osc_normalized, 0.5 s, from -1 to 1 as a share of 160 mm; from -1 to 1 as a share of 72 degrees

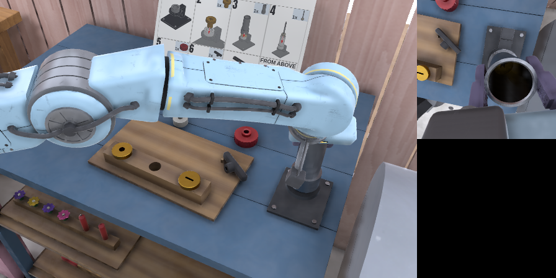R 779 -206 981, 28 41 -87, 82 -57 0, 48. Camera 385 -581 1483, 34 63 -69, 87 -48 -1

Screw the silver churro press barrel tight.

[0.041, 0.030, 0.000, 0.002, -0.002, -0.276, -0.05]
